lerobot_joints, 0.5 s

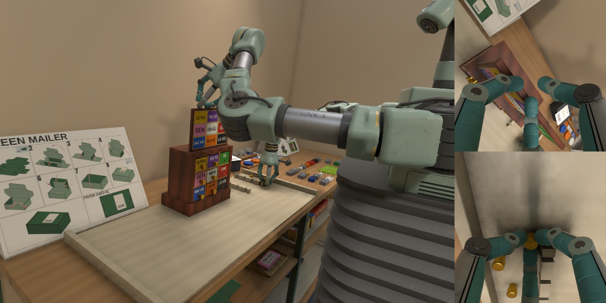R joints 86 53 -109 80 114 -80 -1, 530 -400 28, 0 0 -100, 62 78 0, 11, tips 0 -13 146, 13 7 146, -11 7 146. L joints 86 4 -48 84 91 -136 -83, 652 -2 385, 64 -9 -76, 75 -12 65, 21, tips 0 19 147, 16 -8 146, -16 -8 146. Torso joints 375. Base. Camera 161 772 456, 43 -87 -24, -88 -47 9
{"right_j1.pos": 86.0, "right_j2.pos": 52.6, "right_j3.pos": -109.1, "right_j4.pos": 80.0, "right_j5.pos": 113.9, "right_j6.pos": -79.8, "right_j7.pos": -1.3, "right_grip.pos": 8, "right_thumb_x.pos": 0.0, "right_thumb_y.pos": -13.0, "right_thumb_z.pos": 145.8, "right_index_x.pos": 12.5, "right_index_y.pos": 7.0, "right_index_z.pos": 145.8, "right_middle_x.pos": -11.4, "right_middle_y.pos": 6.5, "right_middle_z.pos": 146.2, "left_j1.pos": 85.5, "left_j2.pos": 4.2, "left_j3.pos": -48.0, "left_j4.pos": 83.8, "left_j5.pos": 91.4, "left_j6.pos": -135.6, "left_j7.pos": -83.3, "left_grip.pos": 14, "left_thumb_x.pos": 0.0, "left_thumb_y.pos": 18.9, "left_thumb_z.pos": 146.9, "left_index_x.pos": 16.3, "left_index_y.pos": -8.1, "left_index_z.pos": 145.7, "left_middle_x.pos": -15.9, "left_middle_y.pos": -7.8, "left_middle_z.pos": 145.9, "t1.pos": 375.5, "forward.pos": 0.0, "left.pos": 0.0, "turn_left.pos": 0.0}

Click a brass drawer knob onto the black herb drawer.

{"right_j1.pos": 89.1, "right_j2.pos": 53.5, "right_j3.pos": -108.7, "right_j4.pos": 82.7, "right_j5.pos": 115.5, "right_j6.pos": -83.1, "right_j7.pos": -0.6, "right_grip.pos": 0, "right_thumb_x.pos": 0.0, "right_thumb_y.pos": -5.0, "right_thumb_z.pos": 141.9, "right_index_x.pos": 1.7, "right_index_y.pos": 1.9, "right_index_z.pos": 139.9, "right_middle_x.pos": -0.4, "right_middle_y.pos": 0.8, "right_middle_z.pos": 139.4, "left_j1.pos": 85.3, "left_j2.pos": 4.1, "left_j3.pos": -48.1, "left_j4.pos": 83.7, "left_j5.pos": 91.1, "left_j6.pos": -135.4, "left_j7.pos": -83.5, "left_grip.pos": 18, "left_thumb_x.pos": 0.0, "left_thumb_y.pos": 18.7, "left_thumb_z.pos": 146.9, "left_index_x.pos": 17.2, "left_index_y.pos": -12.3, "left_index_z.pos": 147.8, "left_middle_x.pos": -17.9, "left_middle_y.pos": -13.0, "left_middle_z.pos": 147.5, "t1.pos": 375.4, "forward.pos": -0.1, "left.pos": 0.1, "turn_left.pos": 0.0}
